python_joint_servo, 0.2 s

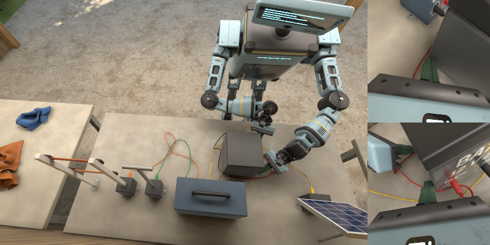R joints 83 16 -74 107 17 -104 89, 545 -47 59, 68 -17 -72, -28 -96 -4, 0. L joints 103 9 -90 53 97 -40 -24, 691 -42 45, 35 -60 -72, -87 -49 -1, 0. Torso joints 423. Base. Camera 981 -383 997, -50 -6 -86, -9 100 -2
right.servo_j([1.455, 0.276, -1.299, 1.859, 0.291, -1.818, 1.560])
right.gripper.move(0.000)
left.servo_j([1.791, 0.149, -1.568, 0.931, 1.686, -0.694, -0.414])
left.gripper.move(0.000)
torso.move(0.423)
base.move(0.000, 0.000, 0.000)

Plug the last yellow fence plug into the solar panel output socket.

right.servo_j([1.454, 0.315, -1.290, 1.873, 0.283, -1.844, 1.564])
left.servo_j([1.781, 0.087, -1.557, 0.873, 1.699, -0.691, -0.437])
